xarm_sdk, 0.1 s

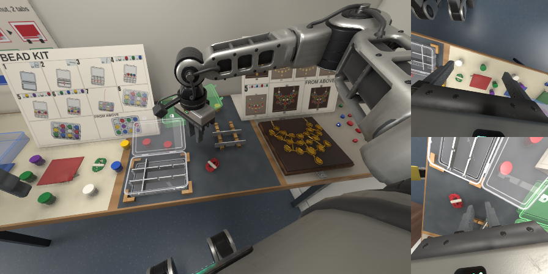R 413 -126 85, 0 0 -100, 93 37 0, 26. L 350 283 172, 0 0 -100, 19 98 0, 110. Base. Head -23 49. Camera 112 -31 434, 61 -26 -75, -39 -92 0
right.set_servo_cartesian([412.5, -125.9, 84.6, -180.0, 0.0, 111.8])
right.set_gripper_position(199)
left.set_servo_cartesian([349.8, 283.1, 172.2, -179.9, 0.0, 168.8])
left.set_gripper_position(850)
base.move(0.0, 0.0, 0.0)
head.move(-23.2, 48.7)

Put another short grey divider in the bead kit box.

right.set_servo_cartesian([419.0, -159.1, 84.6, -180.0, 0.0, 102.3])
left.set_servo_cartesian([349.7, 283.1, 171.9, -179.8, 0.1, 168.8])
base.move(-0.1, 0.0, 0.0)
